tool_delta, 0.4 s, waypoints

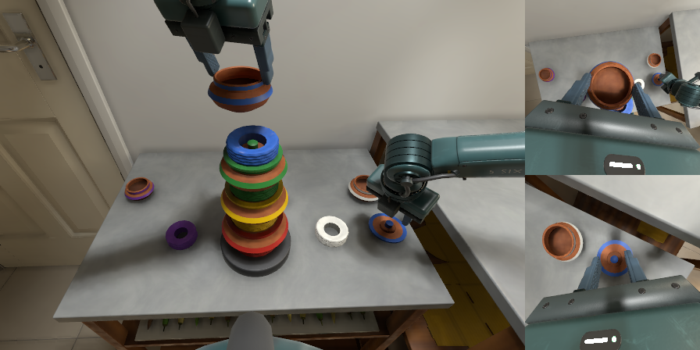R 285 428 357, 32 91 27, 64 0 -77, 42. L -33 131 369, 18 86 49, 94 1 -35, 74. Base. Camera 492, 0 67 74, 100 0 0

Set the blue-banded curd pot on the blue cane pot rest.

R500500500 L458534488500500500490 B500500500
